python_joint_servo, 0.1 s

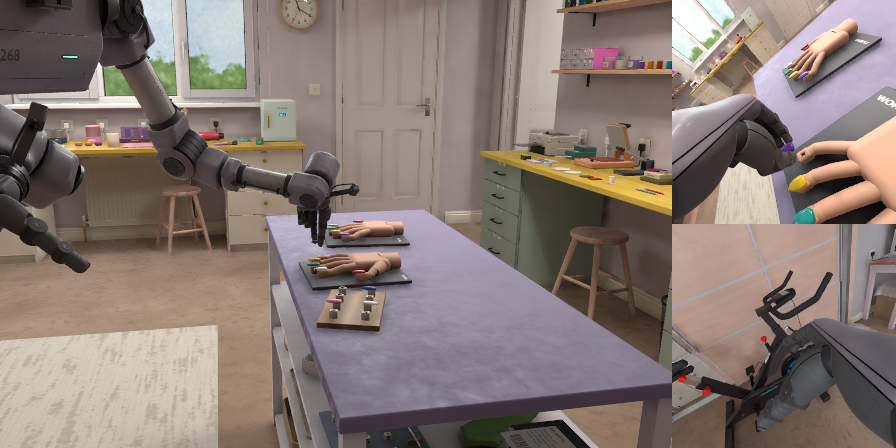R joints -15 -7 132 -48 -73 110, 390 -374 295, 78 -10 -62, -17 -98 -5, 96, tips 15 -12 123, 26 105 124, 5 106 125, -16 106 122, -40 102 103. L joints -1 31 80 -4 -98 115, 323 599 77, -3 3 -100, 49 -87 -4, 11, tips 15 -34 124, 22 -61 125, 5 -60 125, -12 -43 55, -28 -40 51. Torso joints 739. Base. Camera 843 -793 489, -31 92 -24, 95 32 0
right.servo_j([-0.266, -0.121, 2.299, -0.839, -1.277, 1.928])
right.gripper.move(0.096)
right.move_thumb(0.015, -0.012, 0.123)
right.move_index(0.026, 0.105, 0.124)
right.move_middle(0.005, 0.106, 0.125)
right.move_ring(-0.016, 0.106, 0.122)
right.move_little(-0.040, 0.102, 0.103)
left.servo_j([-0.010, 0.544, 1.397, -0.062, -1.713, 1.999])
left.gripper.move(0.011)
left.move_thumb(0.015, -0.034, 0.124)
left.move_index(0.022, -0.061, 0.125)
left.move_middle(0.005, -0.060, 0.125)
left.move_ring(-0.012, -0.043, 0.055)
left.move_little(-0.028, -0.040, 0.051)
torso.move(0.739)
base.move(0.000, 0.000, 0.000)

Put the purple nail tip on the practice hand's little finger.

left.servo_j([-0.007, 0.543, 1.393, -0.064, -1.711, 1.998])
left.gripper.move(0.000)
left.move_thumb(0.016, -0.043, 0.122)
left.move_index(0.022, -0.056, 0.124)
left.move_middle(0.005, -0.055, 0.123)
left.move_little(-0.027, -0.040, 0.051)
